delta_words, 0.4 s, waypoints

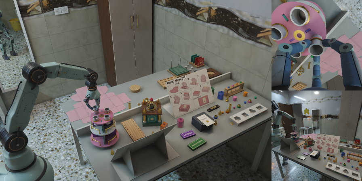R -316 1001 1294, -1 100 -2, -58 1 81, 31, tips 0 -23 147, 20 11 147, -21 12 146. Base. Camera 1271, -2 56 83, 100 4 0

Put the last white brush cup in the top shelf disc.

R down 11 close 15t500510496i492494496m507495497 B500500500
